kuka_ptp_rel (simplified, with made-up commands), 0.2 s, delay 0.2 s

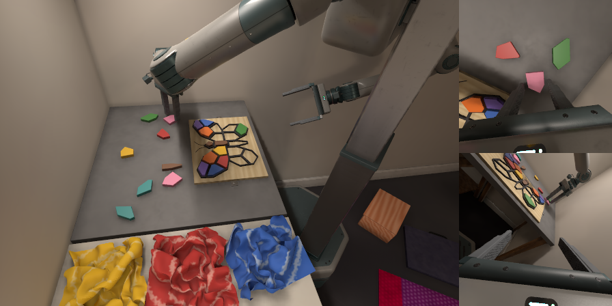R joints -46 23 -25 116 118 -1 12, 233 -86 57, 74 54 -41, 65 -39 66, 128. L joints 48 32 -71 73 58 -75 -55, 627 261 21, 0 0 -100, 100 -7 0, 61. Torso joints 926. Base. Camera -126 853 691, 42 -59 -69, -78 -62 5

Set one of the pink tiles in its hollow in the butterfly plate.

L: PTP_REL {A1 -0.07, A2 -0.13, A3 0.00, A4 -0.30, A5 -0.04, A6 0.17, A7 -0.14}
